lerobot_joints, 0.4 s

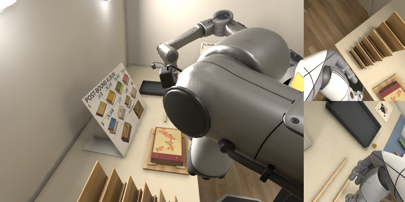R joints 100 75 -115 93 -74 80 -66, 540 -356 913, -22 44 -87, -4 -90 -44, 29, tips 15 28 134, 26 74 135, 7 74 135, -11 43 71. L joints 103 92 -87 110 -58 85 -50, 477 251 1125, 2 -76 -65, 2 -64 76, 10, tips 15 -31 134, 17 -69 135, 7 -47 80, -11 -43 71. Torso joints 650. Base. Camera 533 548 1411, 11 -85 -52, -99 -15 4
{"right_j1.pos": 100.3, "right_j2.pos": 75.1, "right_j3.pos": -115.3, "right_j4.pos": 92.9, "right_j5.pos": -73.8, "right_j6.pos": 79.7, "right_j7.pos": -66.4, "right_grip.pos": 28, "right_thumb_x.pos": 14.9, "right_thumb_y.pos": 28.1, "right_thumb_z.pos": 133.8, "right_index_x.pos": 26.0, "right_index_y.pos": 73.7, "right_index_z.pos": 135.0, "right_middle_x.pos": 6.8, "right_middle_y.pos": 73.6, "right_middle_z.pos": 135.1, "right_ring_x.pos": -10.7, "right_ring_y.pos": 43.3, "right_ring_z.pos": 71.0, "left_j1.pos": 103.2, "left_j2.pos": 92.1, "left_j3.pos": -87.1, "left_j4.pos": 110.1, "left_j5.pos": -57.7, "left_j6.pos": 84.6, "left_j7.pos": -50.3, "left_grip.pos": 10, "left_thumb_x.pos": 15.4, "left_thumb_y.pos": -31.4, "left_thumb_z.pos": 134.2, "left_index_x.pos": 16.6, "left_index_y.pos": -68.9, "left_index_z.pos": 135.4, "left_middle_x.pos": 6.6, "left_middle_y.pos": -47.3, "left_middle_z.pos": 80.4, "left_ring_x.pos": -10.7, "left_ring_y.pos": -42.9, "left_ring_z.pos": 71.1, "t1.pos": 650.4, "forward.pos": 0.0, "left.pos": 0.0, "turn_left.pos": 0.0}

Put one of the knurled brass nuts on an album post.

{"right_j1.pos": 101.3, "right_j2.pos": 83.0, "right_j3.pos": -118.3, "right_j4.pos": 97.3, "right_j5.pos": -88.3, "right_j6.pos": 79.5, "right_j7.pos": -63.2, "right_grip.pos": 29, "right_thumb_x.pos": 14.4, "right_thumb_y.pos": 28.0, "right_thumb_z.pos": 133.8, "right_index_x.pos": 25.9, "right_index_y.pos": 73.7, "right_index_z.pos": 135.0, "right_middle_x.pos": 6.7, "right_middle_y.pos": 74.2, "right_middle_z.pos": 135.1, "right_ring_x.pos": -10.8, "right_ring_y.pos": 43.7, "right_ring_z.pos": 71.3, "left_j1.pos": 103.2, "left_j2.pos": 92.0, "left_j3.pos": -87.1, "left_j4.pos": 110.1, "left_j5.pos": -57.7, "left_j6.pos": 84.6, "left_j7.pos": -50.2, "left_grip.pos": 10, "left_thumb_x.pos": 15.3, "left_thumb_y.pos": -31.3, "left_thumb_z.pos": 134.2, "left_index_x.pos": 16.5, "left_index_y.pos": -70.0, "left_index_z.pos": 134.9, "left_middle_x.pos": 6.5, "left_middle_y.pos": -47.1, "left_middle_z.pos": 80.6, "left_ring_x.pos": -10.7, "left_ring_y.pos": -42.9, "left_ring_z.pos": 71.2, "t1.pos": 650.3, "forward.pos": -0.1, "left.pos": 0.0, "turn_left.pos": 0.0}
